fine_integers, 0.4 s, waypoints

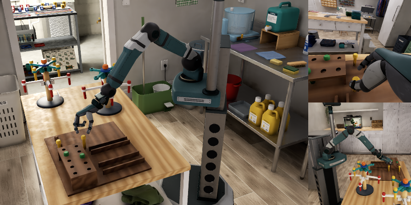R 540 495 114, -6 55 -83, 99 11 0, 22, tips 15 21 124, 15 72 125, 6 43 74. Base. Camera -40 1785 978, 15 -88 -46, -98 -17 0
54011,49462,11421,-17654,-19771,-5373,2191,1508,2090,12441,1534,7238,12504,624,4325,7375,0,0,0

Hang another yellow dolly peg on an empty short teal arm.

53929,49357,8542,-17646,-19765,-5383,2231,1516,2099,12443,1524,7252,12547,622,4335,7397,-2,0,-2
